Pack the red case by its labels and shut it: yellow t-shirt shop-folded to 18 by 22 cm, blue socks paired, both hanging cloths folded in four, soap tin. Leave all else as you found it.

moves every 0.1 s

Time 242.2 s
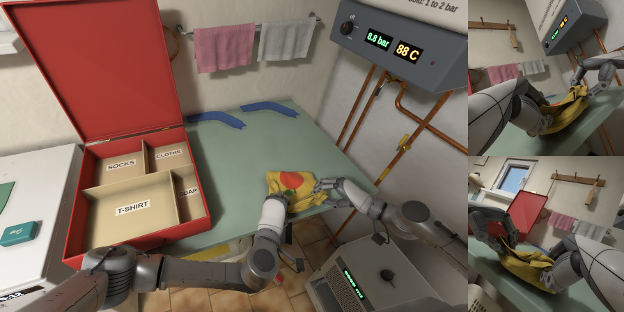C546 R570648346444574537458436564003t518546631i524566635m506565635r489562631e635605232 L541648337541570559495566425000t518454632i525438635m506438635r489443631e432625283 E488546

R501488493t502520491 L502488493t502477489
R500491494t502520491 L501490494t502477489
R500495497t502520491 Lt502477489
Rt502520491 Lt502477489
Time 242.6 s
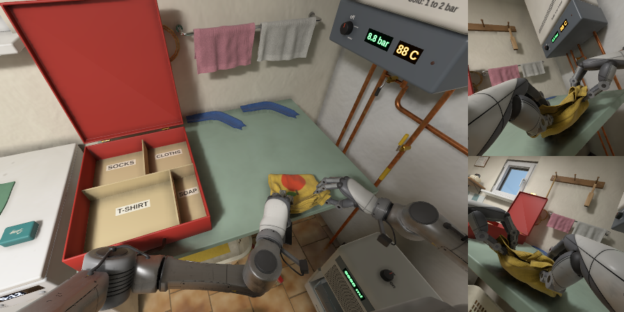C546 R570644344444574537458436564003t518546631i524566635m506565635r489561631e637603231 L542644335541570559495566425000t518454632i525438635m506438635r489443631e432626283 E488546

Rt502520491 Lt502477489
Rt502520491 Lt502477489
Rt502520491 Lt502477489
Rt502520491 Lt502477489
Rt502520491 Lt502477489
Rt502520491 Lt502477489
Rt502520491 Lt502477489
Rt502520491 Lt502477489
Rt502520491 Lt502477489
Rt502520491 Lt502477489
Rt502520491 Lt502477489
Rt502520491 Lt502477489
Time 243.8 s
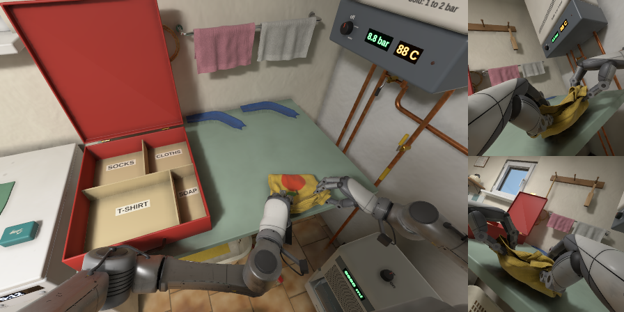C546 R570644344444574537458436564003t518546631i524566635m506565635r489561631e637603231 L542645335541570559495566425000t518454632i525438635m506438635r489443631e432625283 E488546

Rt502520491e495507497 Lt502477489
Rt502520491e484521491 Lt502477489
R499498498t502520491e474532487 Lt502477489
Rt502520491e467537488 Lt502477489
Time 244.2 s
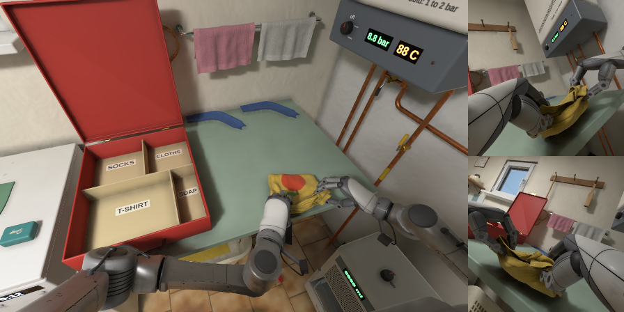C546 R570644344444574537458436564003t518546631i524566635m506565635r489561631e631610227 L542644335541570559495566425000t518454632i525438635m506438635r489443631e432625283 E488546

Rt502520491e463537491 Lt502477489
Rt502520491e460537494 Lt502477489
Rt502520491e458535498 Lt502477489
Rt502520491e456533502 Lt502477489
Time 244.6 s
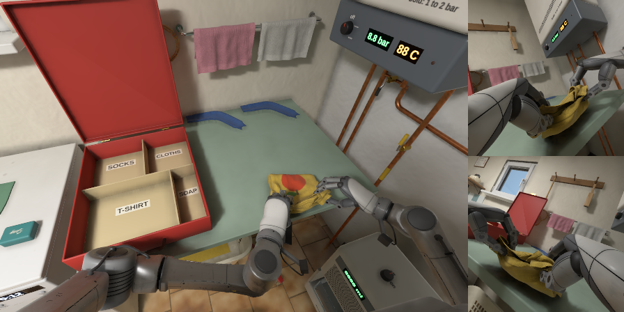C546 R570644344444574537458436564003t518546631i524566635m506565635r489561631e614626224 L542644335541570559495566425000t518454632i525438635m506438635r489443631e432626283 E488546

Rt502520491e456530505 Lt502477489
Rt502520491e471519505 Lt502477489
Rt502520491 Lt502477489
Rt502520491 Lt502477489
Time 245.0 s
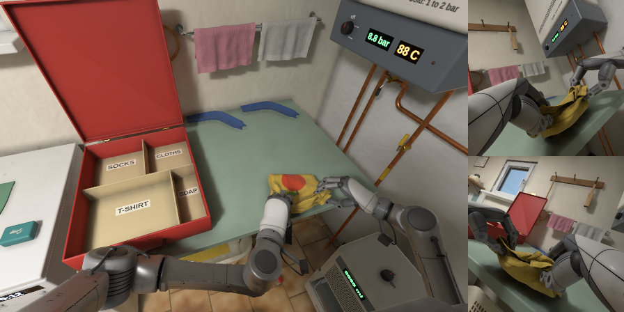C546 R571644344444574537458436564003t518546631i524566635m506565635r489561631e602634225 L542644335541570559495566425000t518454632i525438635m506438635r489443631e432625283 E488546

Rt502520491 Lt502477489
R500499499t502520491 Lt502477489
R499497501499500499500t502520491 L498496500499500500500t502477489
R496488508495499498500t502520491 L496486506494499499500t502477489
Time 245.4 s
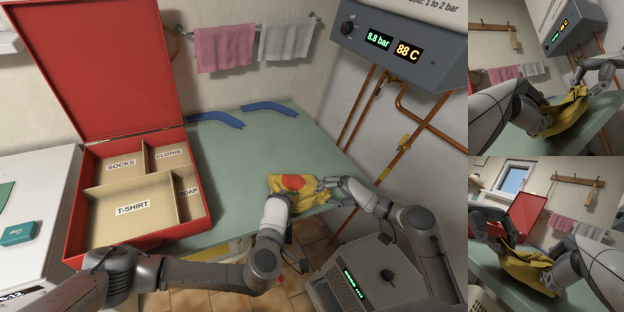C546 R570643345444575535457438565003t518546631i524566635m506565635r489561631e602634226 L542643336541571557495565424000t518454632i525438635m506438635r489443631e432625283 E488546

R493478514490499498500t502520491 L493476512490498498500t502477489e497491510
R492474517488499498500t502520491 L492472515488498497500t502477489e496488513
R491474517488498497500t502521491 L491472515488498497500t502476489e497488514
R491473517488498497500t502521490 L491472514488498498500t502476489e498488514
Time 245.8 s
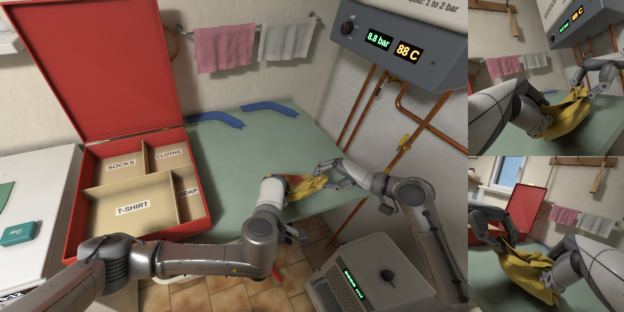C546 R567633352446582520453452574004t518546631i524565635m506565635r489561631e610630239 L539632342543578545500550413000t518454632i525438635m506438635r489443631e430621287 E488546

R490473516488499498500t502521490m500491496 L491471514488498498500t502476489m500509496r500501500e499487514
R490473515490499498500t502521490 L490471513489498498500t502476489e499486514
R490474515491498499500t502521490 L490471513491498499500t502476488e500485515
R490474515491498499500t502521490i498482493 L490472513492499500500t502476488e500484516
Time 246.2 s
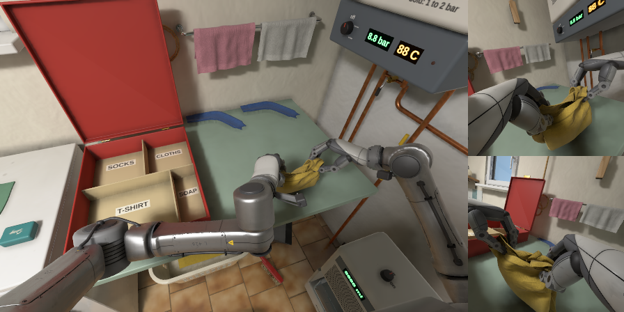C546 R563623358448585505451465580004t518546631i524565635m507565635r489561631e617625256 L535621348544584533503536407000t518454632i525438635m506438635r489443631e430615293 E488546

R490474514491499499500t502522490 L490472513492499500500t502476488e500483516
R490476512492499499500t502522490 L490473512492498499500t502476488e501483514
R490477511493499500500t502522490i498482493m499491496 L490475510492498499500t502476488
R491481508494499500500t502522490 L491480507494499500500t502476488
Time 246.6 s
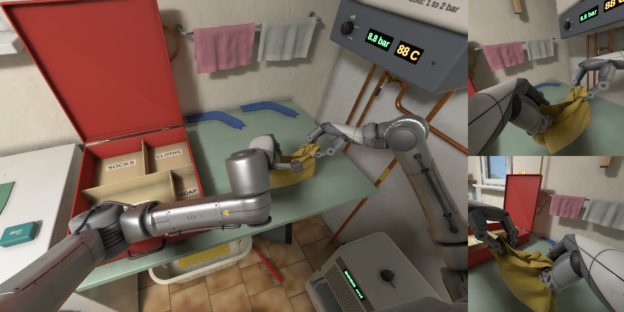C546 R559613363448585494449475582004t518545632i525565635m506565635r489561631e620618270 L531611352544587523505524403000t518454632i525438635m506438635r489443631e430609299 E488546

R494486506496499500500t502522489 L493484505496499500500t502476488
R497492503t502523489 L496491503t502476488
R498497500500500500500t502523489 Lt502476488
R499499498t502523489 Lt502476488
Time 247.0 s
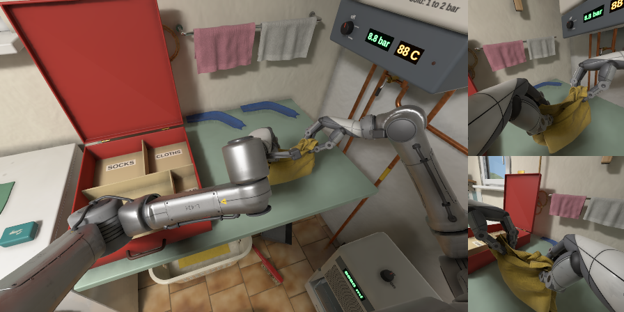C546 R558611365449585491449478583004t518545632i525565635m506565635r489561631e620616275 L530608354544587521505521402000t518454632i525438635m506438635r489443631e430606301 E488546

Rt502523489 Lt502476488
Rt502523489 Lt502476488
Rt502523489 Lt502476488
Rt502523489 Lt502476488
Rt502523489 Lt502476488
Rt502523489 Lt502476488
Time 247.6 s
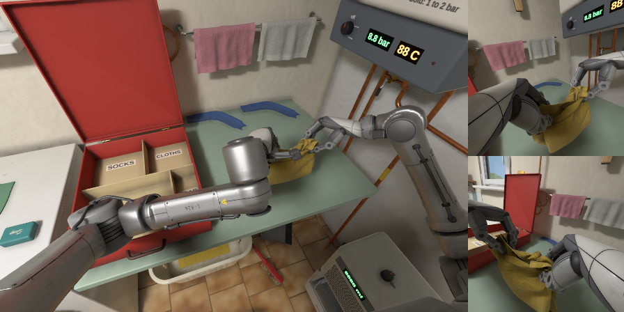C546 R558611365448585491449477583004t518545632i525565635m506565635r489561631e620616275 L530608354544587522505521402000t518454632i525438635m506438635r489443631e430606301 E488546

Rt502523489 Lt502476488
R498496499t502523489 L497496499t502476488
R489483503t502523489 L489483503t502476488
R479469507t502523489e494492528 L479470507t502476488e486484510
R471465508t502523489e491490534 L471465508t502476488e480481511
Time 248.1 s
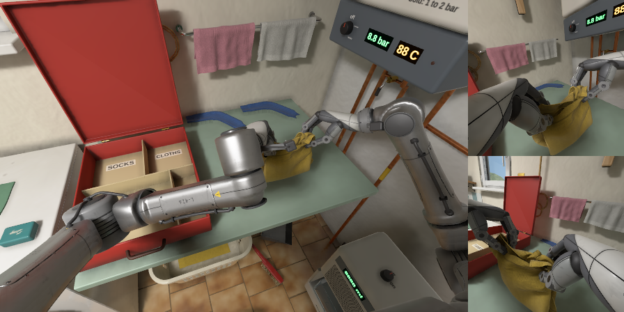C546 R554605366449585491448478583004t518545632i525565635m506565635r489561631e619614281 L526602356544587522506522402000t518454632i525438635m506438635r489443631e427603303 E488546

R467468507t502523489e488490533 L466468507t502476488e477483507
R462475504t502523489e484494529 L462476504t502476488e472489500
R458482502501500500500t502523489e480499526 L458484501t502476488e466494494
R455488500t502523489 L455489499501500501500t502476488e463497490
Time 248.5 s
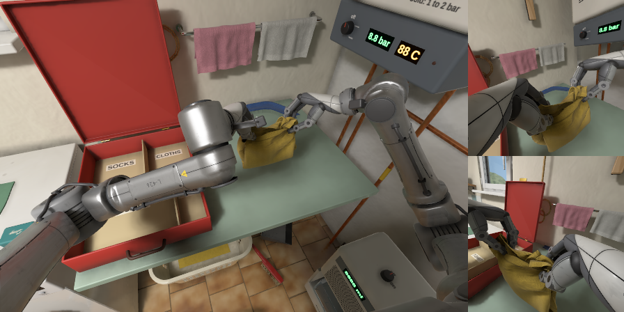C546 R538594369449585491448478583004t518545632i525565635m506565635r489561631e613611293 L510591358544587522505522402000t518454632i525438635m506438635r489443631e415598303 E488546

R454491498502500501500t502523489 L454492498t502476488e462498487
R454493496t502523489 L454494497501500501500t502476488e461499483
R455495495502500501500t502523489 L454495495t502476488e461499480
R455496494t502523489 L455496494501500500500t502476488e461499478
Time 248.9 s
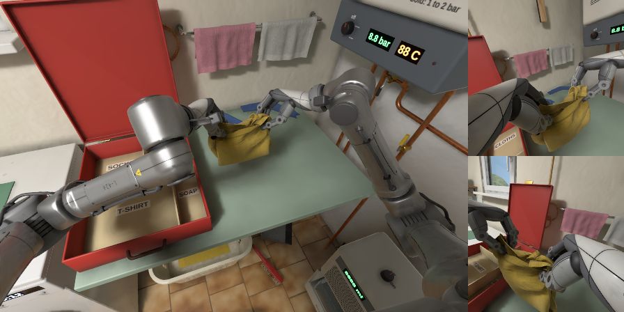C546 R519592369448585493448476582004t518545632i525565635m506565635r489561631e602613301 L491589358543587523505523403000t518454632i525438635m506438635r489443631e399598296 E488546

R455497493t502523489 L455498493t502476488e461499475
R455498492502500501500t502523489 L454499492501500501500t502476488e462498472
R454498491t502523489 L454499492t502476488e461498469
R454498491t502523489 L455499491501500501500t502476488e463496468
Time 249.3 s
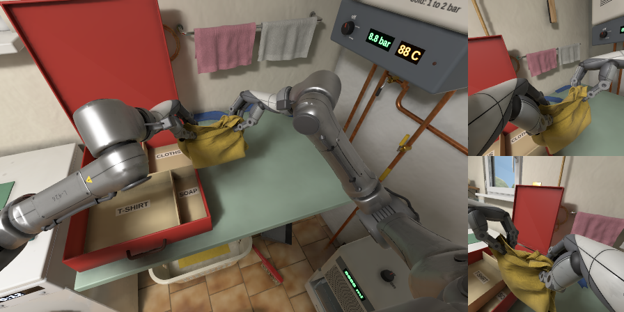C546 R500591366448585494449474582004t518545632i525565635m506565635r489561631e589616308 L472588355543587524505525403000t518454632i525438635m506438635r489443631e382597284 E488546

R455498491501501500500t502523489 L455499491t502476488e464494466
R456499490502500501500t502523489 L455499490501500500500t502476488e466493463
R456499490502500501500t502523489i497482493 L455499490502500500500t502476488e467491460
R456499490t502523489 L456499490t502476488
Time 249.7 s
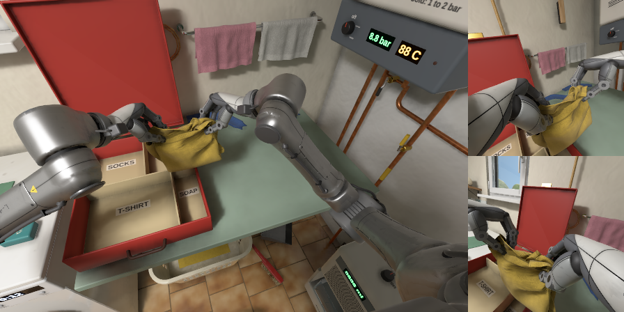C546 R480591363447585496449472581004t518545632i525565635m506565635r489561631e575617312 L452588352543587526505527404000t518454632i525438635m506438635r489443631e368594269 E488546

R456498489502500500500t502523489 L456499490501500501500t502476488
R457499490t502523489m500491496 L456500490501500501500t502476488
R457499490501500501500t502523489 L456500490t502476488
R457499489501500501500t502523490 L456499490501499501500t502476488
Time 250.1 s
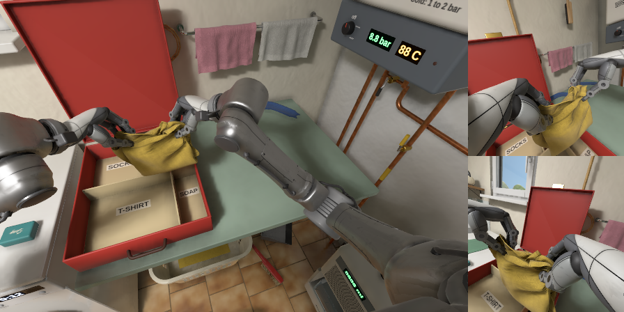C546 R461591359447585497449471581004t518545632i524565635m506564635r489561631e559617315 L433589348542587527504528404000t518454632i525438635m506438635r489443631e356587251 E488546

R457499489t502523489e471494505 L457499489t502476488
R457501489t502523489e479488510 L457502489t502476488
R459504490t502523489e485484514 L458505490500500500500t502476488
R460508490t502523489e487483514 L459509491t502476488
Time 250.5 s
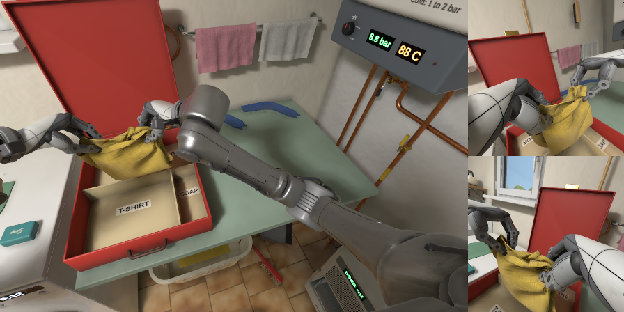C546 R442592355447585498449470581004t518545632i524565635m506564635r489561631e549613319 L414590345541587528505529404000t518454632i525438635m506438635r489443631e349578233 E488546

R462514491t502523489e491481515 L462514492t502476488
R474524495t502523489e500489508 L474524494t502476488
R488533499t502523489e504504497 L487532497t502476488
R497532500t502523489e505513490 L496531500t502476488
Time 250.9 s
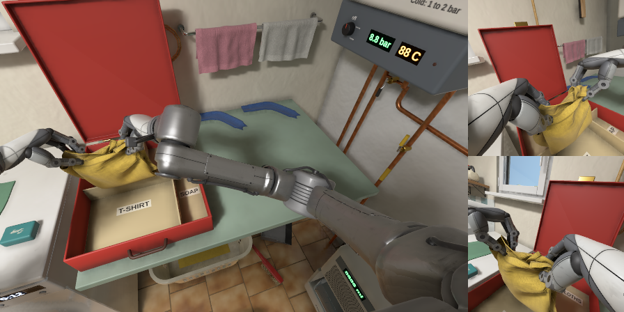C546 R430602353447585498449470581004t518545632i524565635m506564635r489561631e548609322 L402600343542586528505529404000t518454632i525438635m506438635r489443631e349577223 E488546

R501525500t502523489e504513490 L500524500t502476488
R502512500t502523489e502507495 L501513499t502476488
Rt502523489e500502498 Lt502476488
Rt502523489 Lt502476488
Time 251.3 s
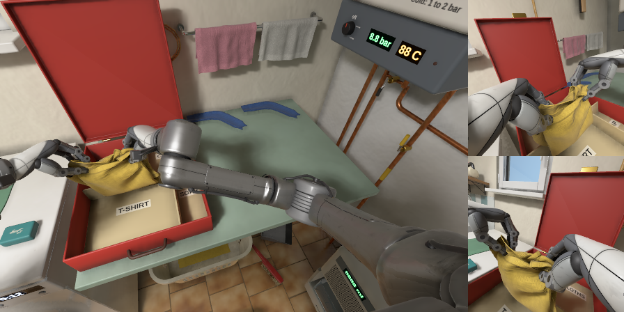C546 R429609353447585498449470581004t518545632i524565635m506564635r489561631e548612319 L401607343542586528505529404000t518454632i525438635m506438635r489443631e350581222 E488546

Rt502523489 Lt502476488
Rt502523489 Lt502476488
Rt502523489 Lt502476488
R502499500t502523489 L502498499t502476488
R504499500t502523489 L503498499t502476488
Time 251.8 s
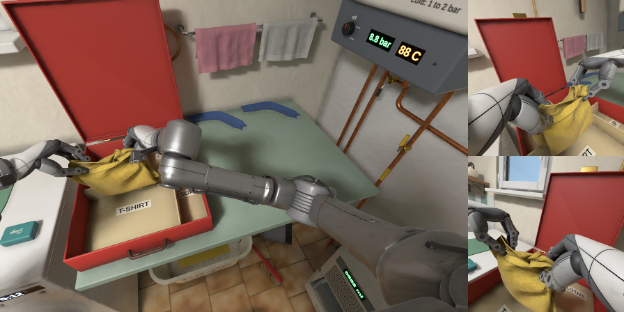C546 R429609354447585498449470581004t518545632i524565635m506564635r489561631e548612319 L401607343541587528505529404000t518454632i525438635m506438635r489443631e350581222 E488546

Rt502523489 Lt502476488
Rt502523489 Lt502476488
Rt502523489 Lt502476488
Rt502523489 Lt502476488
Rt502523489 Lt502476488
Rt502523489 Lt502476488
R501500500t502523489 L501500500t502476488
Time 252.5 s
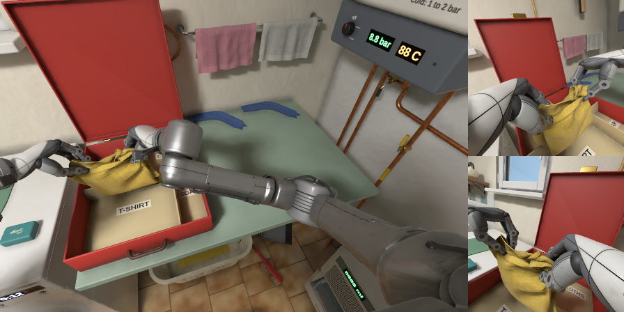C546 R430609354447585498449470581004t518545632i524565635m506564635r489561631e549613319 L402607343541587528505529404000t518454632i525438635m506438635r489443631e350582222 E488546

R498506505t502523489 L498506505t502476488
R495514509501501500500t502523489 L495514509501501499500t502476488
R495518508501501499500t502523489 L495519509t502476488
R497520504t502523489 L497520505t502476488
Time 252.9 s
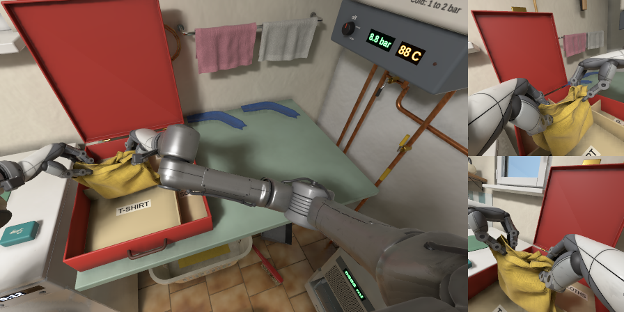C546 R428615357448585499449470581004t518545632i524565635m506564635r489561631e547614318 L400613347543586528504529405000t518454632i525438635m506438635r489443631e351584224 E488546

R501521500502501500500t502523489 L500520500502500500500t502476488
R503520495503500501500t502523489 L502521495503500501500t502476488
R504518491504500502500t502523489e506514488 L504520491504500502500t502476488
R506517487504500502500t502523489 L506517487504500502500t502476488
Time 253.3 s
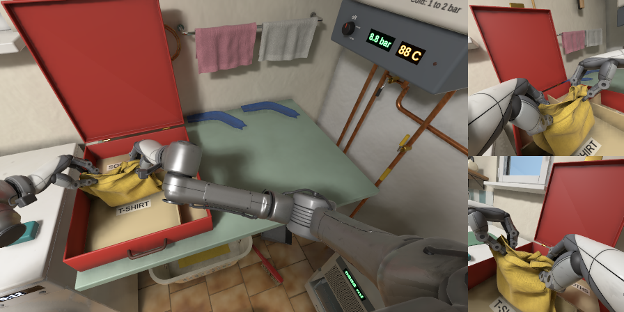C546 R428624355446584503450466579004t518545632i524565635m506564635r489561631e549619313 L400622345542585532504534406000t518454632i525438635m506438635r489443631e354591221 E488546

R507514483503500501500t502523490 L507513483504500501500t502476488
R507510481503500501500t502522490 L507511481503500501500t502476488i497518493
R508509480503500501500t502522490 L508510479503500501500t502476488
R508509479503500501500t502522489 L508509479503500501500t502476489
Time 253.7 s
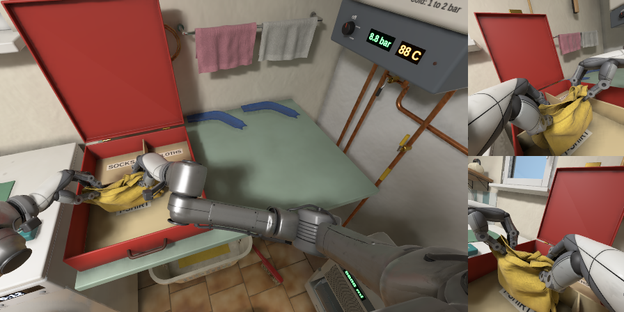C546 R431629347445583507450461578004t518545632i524565636m506564635r489561631e552625306 L403627337540584536503538408000t518454632i525438635m506438635r489443631e358598212 E488546

R508510480503500501500t502522489 L508509479503500501500t502476488m500510496r500501500
R508509480504500502500t502522489 L509510479503500501500t502475488
R508509480504500502500t502522490e509512481 L508510479504500501500t503475488
R508509479504500502500t502522490e508511482 L508509479504500502500t503475488m499510496
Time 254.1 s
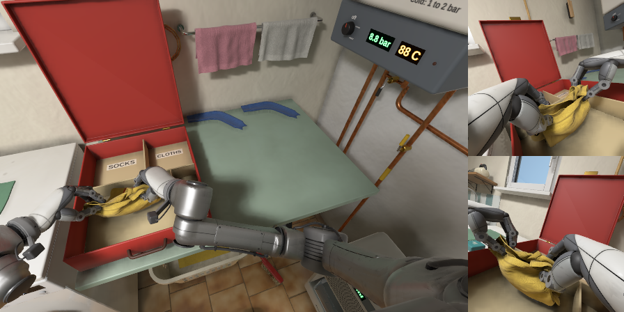C546 R434633339443582511452456575003t518546632i524565636m506565635r489561631e556632297 L405632328539582541503543410000t518454632i525439635m507438635r489444631e363604201 E488546

R508508480504500501500t502522490 L508508480504500502500t503475488
R507507482503500501500t502522490 L508507481503500501500t503475488
R506505485502500501500t502522490 L507505485503500501500t503475488i497518492r500501500
R505503489502500501500t502522490 L504503489t503475488
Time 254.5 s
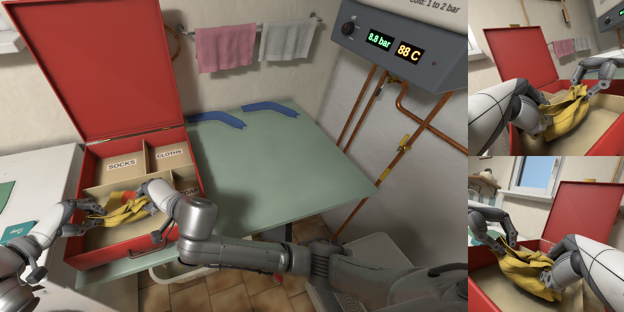C546 R436636333442580515452452574003t518546632i524565636m506565635r489561631e558636290 L408635322537581545502548412000t518454633i526439635m507439635r489444631e369608192 E488546

R503502494t502522490 L503501494t503475488
Rt502522490 Lt503475488
Rt502522490 L501500499500501500500t503475488
Rt502522490 L501499499t503475488
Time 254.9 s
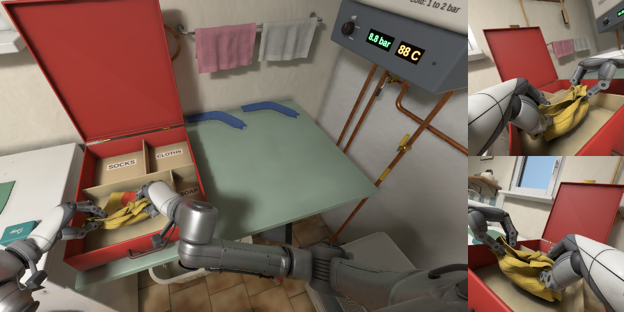C546 R436637332442580516452451573003t518546632i524565636m506565635r489561631e559637288 L408635321537581545501548412000t518454633i526439635m507439635r489445631e370608191 E488546

Rt502522490 Lt503475488
Rt502522490 Lt503475488
R502498498t502522490 Lt503475488
R504498494499500500500t502522490 L503498495499500500500t503475488
R506498490498500500500t502522490 L506497490498499500500t503475488
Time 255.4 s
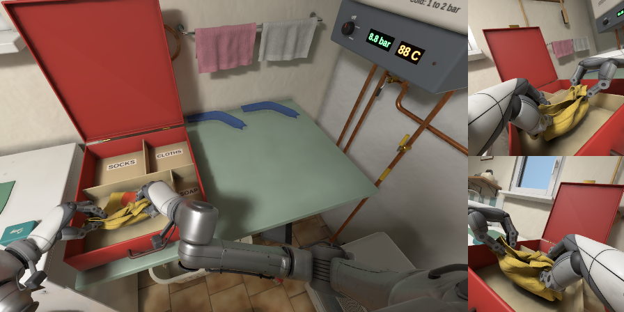C546 R436636331442580515452452574003t518546632i524565636m506565635r489561631e559637287 L408635320538581544501547412000t518454633i526439635m507439635r489445631e369607190 E488546

R507497488498499500500t502522490 L507495487t503475488
R507496488498499500500t502522490 L507495486498500500500t503475488
R506497489t502522490 L506496488498500500500t503475488
R505497490498500500500t502522490 L505497490498500500500t503475488
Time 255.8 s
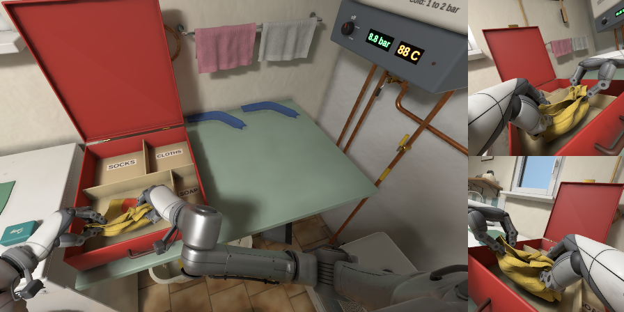C546 R439635326442581512452454574003t518546632i524565636m506565635r489561631e561638286 L411634315537583542502545411000t518454633i526439635m507439635r489445631e370607186 E488546

R505498491t502522490 L505498491t503475488
R504498493t502522490 L504498493499500500500t503475488i496517493
R503498496t501513494i499487495m500495497r500500499 L503498496t501484493i497510496m499505497r500496500
Rt498497500i500499498m500502499r500507500 Lt499502499i498498499m500496499r500492500
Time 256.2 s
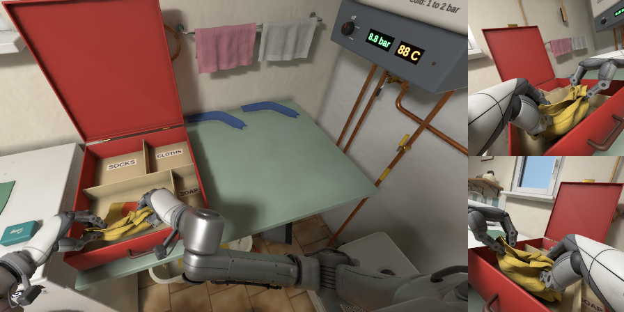C546 R440635323442581511452455575004t518545632i524565636m506565635r489561631e562638284 L412633312537583541503543410000t518455633i526440635m507439635r489444631e371606184 E488546

Rt497485502i501506500m500507500r500510500 Lt497515502i499489500m500489500r500486500
Rt497483502i501508500m500508500r500511500 L501499499t497518502i499488500m500489500r500490499
R501499499t497483502i501509501 Lt497517502i500489501r500490500
Rt499493501i500504500r500503500 Lt499507500i500496500r500494500
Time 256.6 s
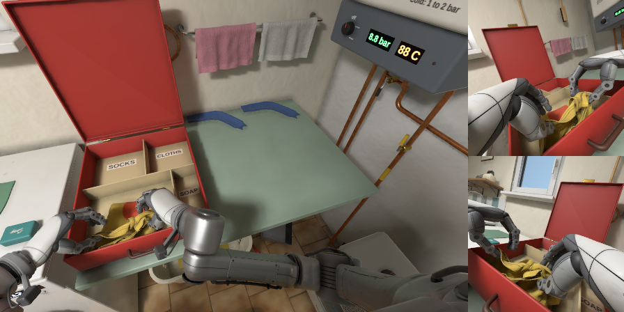C546 R440635323442581511452455575028t515529634i525572635m506573635r489573631e562638284 L412633312537583541503543410027t515471634i525428635m506427635r489431631e371606184 E488546

Rt500499500i500501500 Lt500501500
Rt500502500i500499500 Li500501500
Ri500499500m500499500 Lm500501500
hold
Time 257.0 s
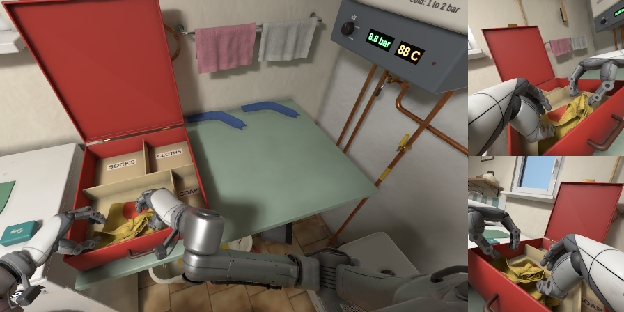C546 R440635323442581511452455575030t515528634i525573635m506573635r489573631e562638284 L412633312537583541503543410029t515472634i525427635m506427635r489427631e371606184 E488546

Rt500501500
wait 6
R501500499
hold
hold
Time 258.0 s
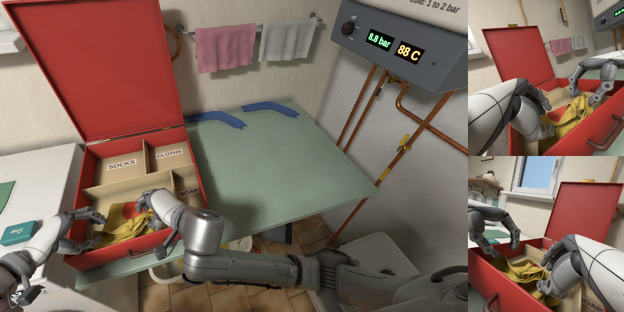C546 R440635323442581511452455575028t515529634i525573635m506572635r489573631e562638284 L412633312537583541502543410028t515472634i525427635m506428635r489427631e371606184 E488546

R501499499
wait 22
R506484498e502494511 L497486497
R511471498500499499500 L492473494
R512469500500497497500 L490472494498502503500
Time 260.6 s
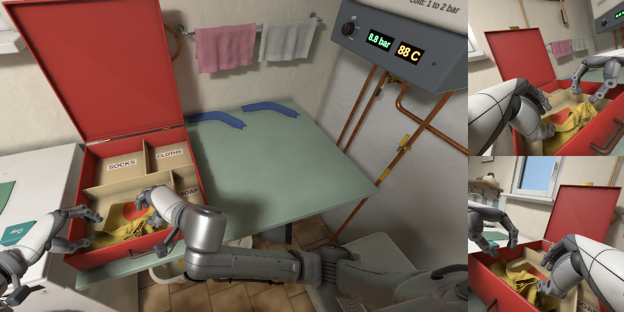C546 R442629323443581511451455575028t515529634i525573635m506572635r489573631e563637288 L410628311537583541503543410028t515472634i525427635m506428635r489427631e368601183 E488546

R511474502500495494500 L491477497496505506500
R508478504501493491500 L492480499495507508500
R506482505502492488500 L492482501495508510500
R506483505502491487500 L493484502494508510500
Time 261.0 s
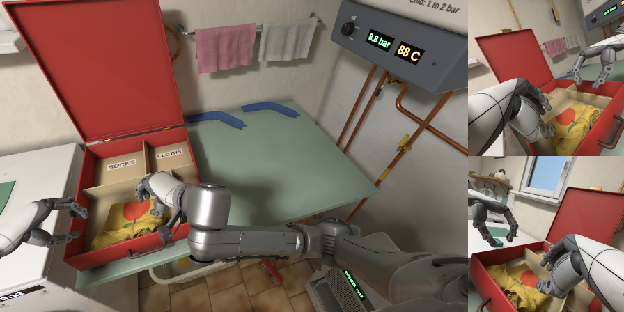C546 R445620324452588507439461569028t515529634i525573635m506572635r489573631e563628303 L406620310531589532490537408028t515472634i525427635m506428635r489427631e356581189 E488546

R506484506502491487500 L493485503494508510500
R504486507502491488500 L493486504494509510500
R503488508502491487500 L494488505494509510500
R502489510501491487500 L494490507494508510500
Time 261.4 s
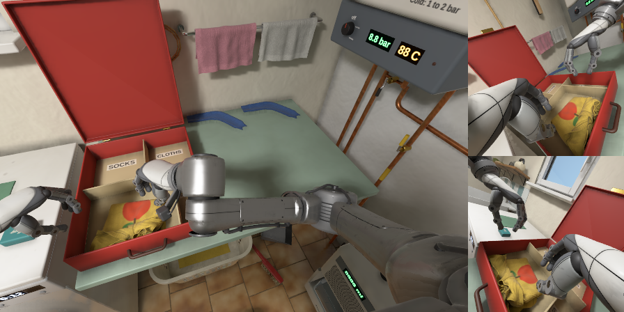C546 R448615327469595505424473559028t515529634i525573635m506572635r489573631e562614318 L402615312521596520473526407028t515472634i525427635m506428635r489427631e347557200 E488546

R501490511501491488500 L493491508494508510500
R500492511502492489500 L494493508495508509500
R499494510502492489500 L495494508495507509500
R498496508501494491500 L497496507496505507500
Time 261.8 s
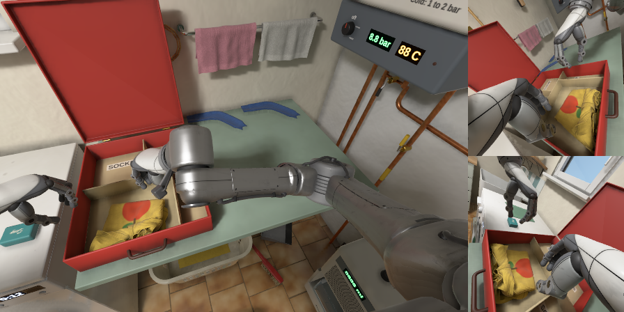C546 R448613332486599504413486548028t515529634i525573635m506572635r489573631e558601328 L398612315508599511460513409028t515472634i525427635m506428635r489427631e346543210 E488546

R498498507501496494500e494481512 L498497506497504505500
R499499504500497497500e497489507 L500498503498503503500
R501499501500499499500e499496502
hold
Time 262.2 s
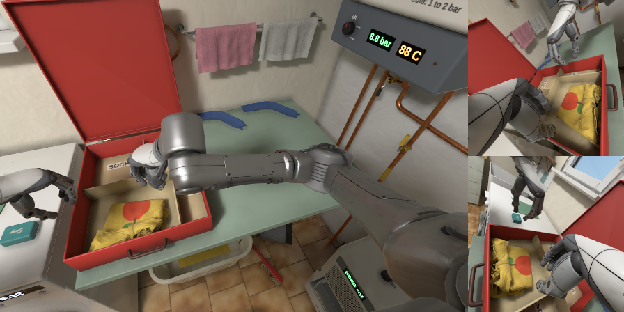C546 R447612334492600504411491544028t515529634i525573635m506572635r489573631e557596331 L398612317504600507455508411028t515472634i525427635m506428635r489427631e345543214 E488546

hold
hold
R501499499
R498500500500497500500t499496500i500504500m500504500r500504500
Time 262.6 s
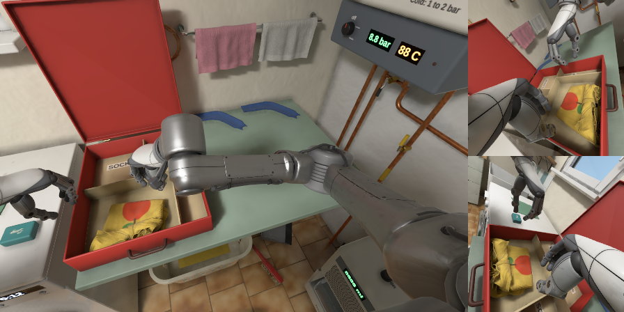C546 R447612334492600504411491544028t515529634i525573635m506572635r489573631e557596331 L398612317504600507455508411028t515472634i525427635m506428635r489427631e345543214 E488546

R492502501500491499500t499493500i500507500m500508500r500508500
R487506501500486499500t498490500i500510500m500511500r500510500
R484509501500485499500t498489500i500511500m500511500r500511500
R484512500499485499500t498489500i500511500m500511500r500511500
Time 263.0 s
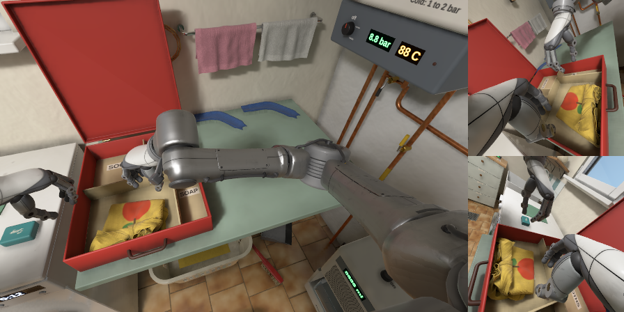C546 R442615335494600502404493528048t513519634i525583635m506583635r489584631e554593333 L398612317504600507455508411028t515472634i525427635m506428635r489427631e345543214 E488546

R485513499499485498500t498488500i500511500m500511500r500511500
R485515499500485498500t498489500i500511500m500511500r500511500
R484517499500485499500t498489499i500511500m500511500r500511500
R483519497500485499500t498489499i500511500m500511500r500511500
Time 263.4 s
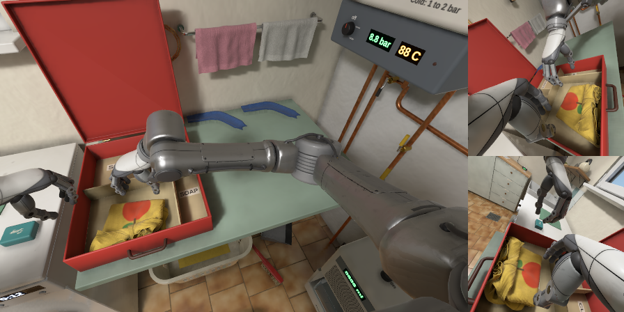C546 R435622335496600500400496506076t511505634i525597635m506597635r489598631e548590334 L398612317504600507455508411028t515472634i525427635m506428635r489427631e345543214 E488546

R482522496500486500500
R481526495500487500500
R482528496500488500500
R486529496500490501500
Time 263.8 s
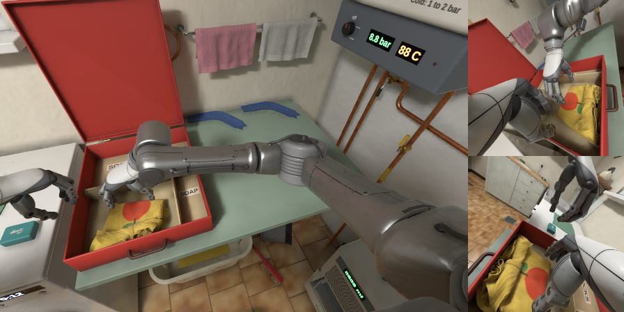C546 R427634333498600499401498485091t510498633i525604635m506604635r489605631e540590333 L398612317504600507455508411028t515472634i525427635m506428635r489427631e345543214 E488546

R492529497500493501500
R498526499501496501500
R501521499
R502515499
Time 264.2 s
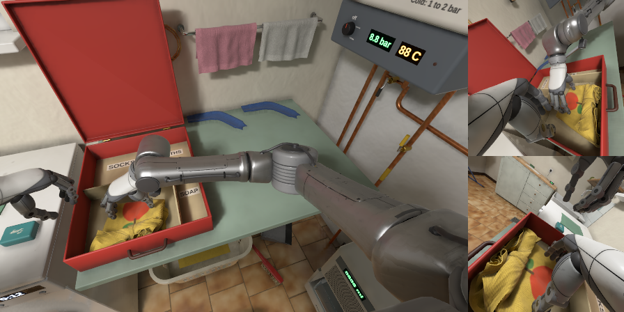C546 R424645333497600500402497478091t510498633i525604635m506604635r489605631e537594330 L398612317504600507455508411028t515472634i525427635m506428635r489427631e345543214 E488546

R502511499500500500500
R501509499
R500508499
R500506502
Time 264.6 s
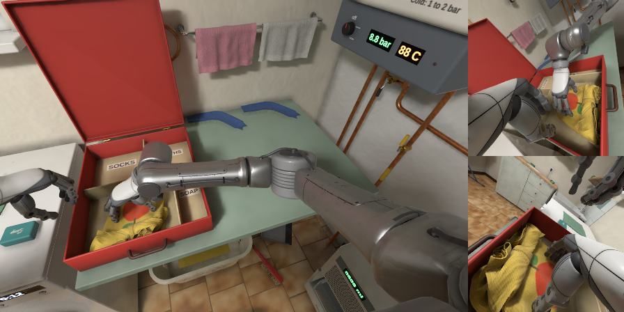C546 R424650333497600499402497478091t510497633i525604635m506604635r489605631e536596328 L398612317504600507455508411028t515472634i525427635m506428635r489427631e345543214 E488546

R499502506500498500500
R497499509500497500500
R496498511500498501500
R497499511500498501500t500500501
